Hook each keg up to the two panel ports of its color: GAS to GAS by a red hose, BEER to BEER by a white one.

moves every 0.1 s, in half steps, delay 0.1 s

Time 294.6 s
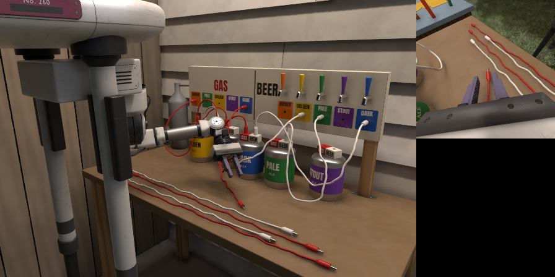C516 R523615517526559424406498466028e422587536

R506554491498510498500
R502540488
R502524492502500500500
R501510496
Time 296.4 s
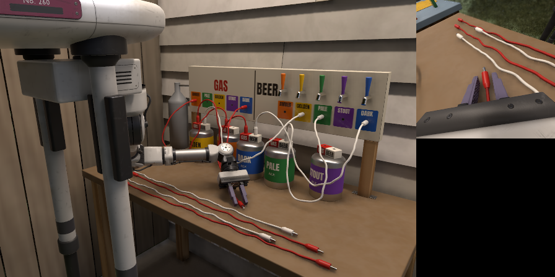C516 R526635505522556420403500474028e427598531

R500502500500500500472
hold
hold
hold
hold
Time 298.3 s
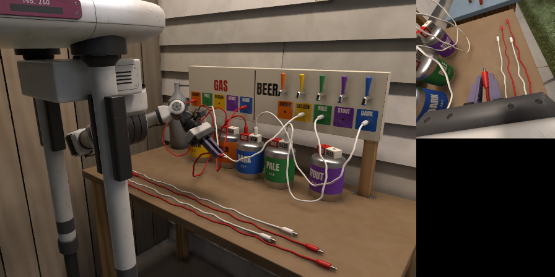C516 R507592522568564465448509415014e386581519

R474422615503454494500
R476424616503456493500
R475424617505456493500
R475428619505456495500
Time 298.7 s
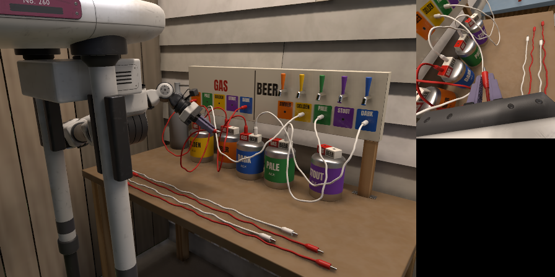C516 R502576546578561490479512403014e380573517

R477430622505456495500
R478434624507454495500
R478438624507452495500
R477444628509450496500e513448517
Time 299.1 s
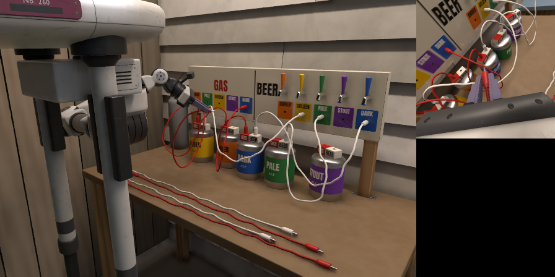C516 R497561572579558519511516402014e379562518

R481454633509448498500
R486478636508444500500
R495502633508442502500
R504526619507446503500
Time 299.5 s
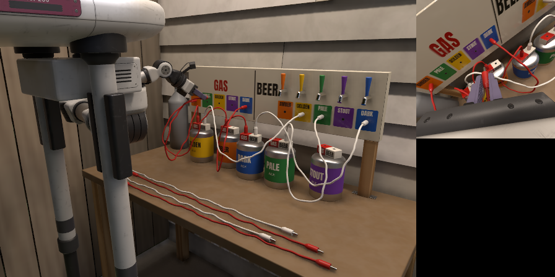C516 R493554600567555550547520414014e382550523

R512544598506454503500
R519548579506466503500
R524544564504476503500
R529538552502486502500
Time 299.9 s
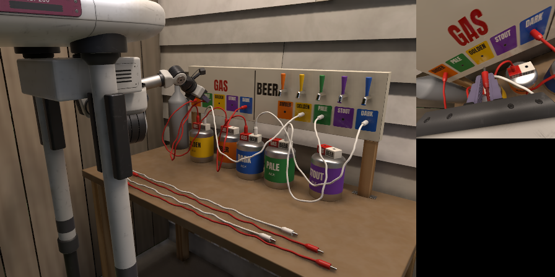C516 R496561620548554569570524433014e393546530

R532532545
R530524534
R522516523
R512508510
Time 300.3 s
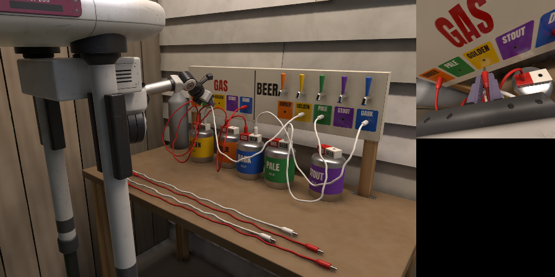C516 R502567629545554571573524436014e402549536

hold
hold
hold
hold
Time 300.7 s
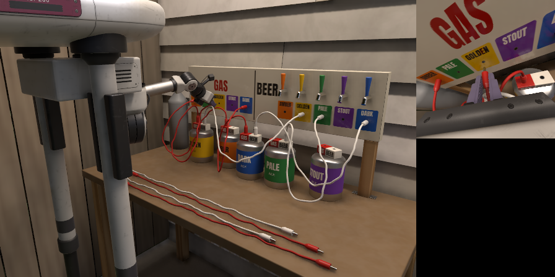C516 R503567629545554571573524436014e404549537

hold
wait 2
R507496505
R516492511
R517496516
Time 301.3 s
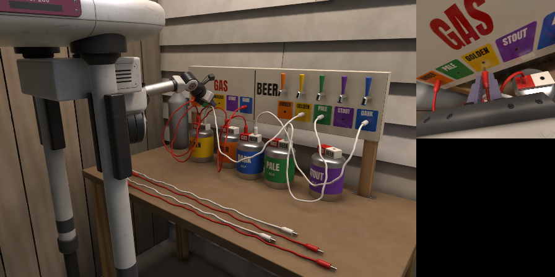C516 R504567630545554571573524436014e405549537

R513506519
R511506516
R510502512
R510500510
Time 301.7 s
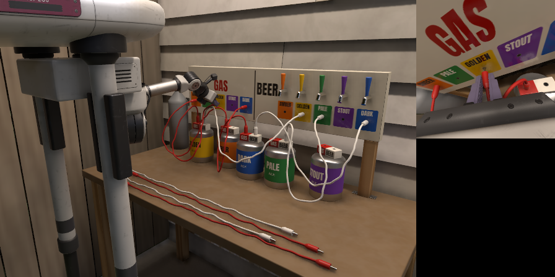C516 R507567633545554571573524436014e409549539

R510500510
hold
hold
hold
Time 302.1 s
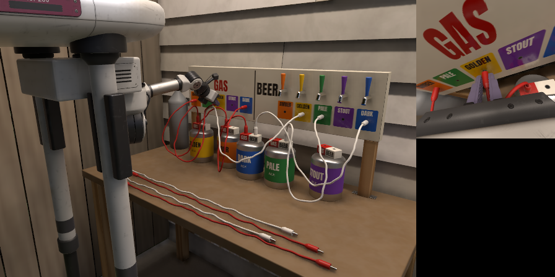C516 R508567634545555571573524436014e411548540

hold
hold
hold
hold
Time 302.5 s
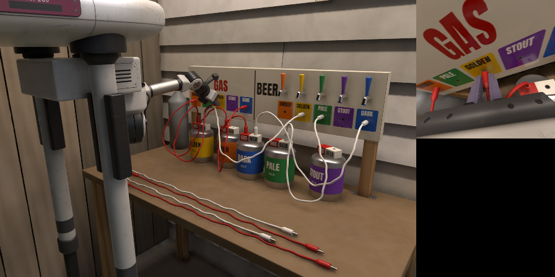C516 R508567634545555571573524436014e411548540

hold
R510500510
R517502519502500498500
R522502525505502497500
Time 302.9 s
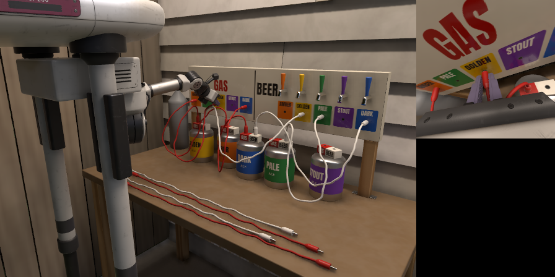C516 R508567635544555571573524436014e411548540

R525504529507502495500
R520504524
hold
R513502515505500497500
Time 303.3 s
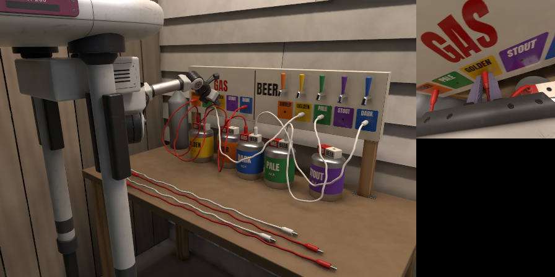C516 R509567636545555571572524435014e413549540

R507502507502500498500
R502502502
R496502497500500498500
hold
